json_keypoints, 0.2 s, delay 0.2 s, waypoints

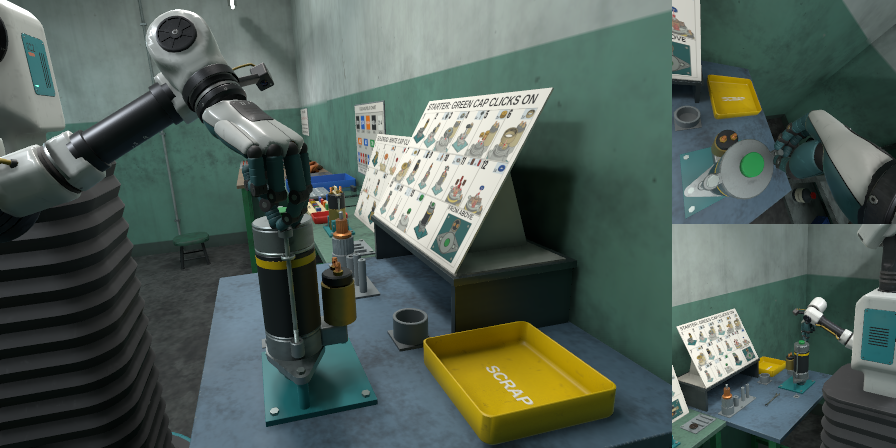R 484 -489 252, 2 -2 -100, 69 -72 3, 4, tips 15 36 124, 24 57 125, 6 53 126, -10 40 66, -21 40 59. Base. Camera 460 -959 361, 17 95 -25, 98 -20 -7
{"arm": {"points": [481.9, -486.2, 371.5, 476.2, -480.0, 251.2, 492.7, -497.2, 251.9], "thumb": [14.8, 36.0, 124.5], "index": [23.6, 56.6, 125.4], "middle": [6.1, 53.0, 125.5], "ring": [-10.3, 40.2, 65.7], "little": [-21.3, 39.5, 59.0]}, "base": [0.0, 0.0, 0.000]}

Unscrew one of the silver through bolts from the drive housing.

{"arm": {"points": [481.8, -485.7, 371.6, 477.0, -481.3, 251.4, 492.2, -494.3, 252.0], "thumb": [16.7, 48.5, 120.5], "index": [22.8, 49.7, 123.2], "middle": [6.1, 50.5, 123.0], "ring": [-10.2, 40.1, 60.6], "little": [-20.8, 39.5, 55.9]}, "base": [0.0, -0.2, 0.000]}
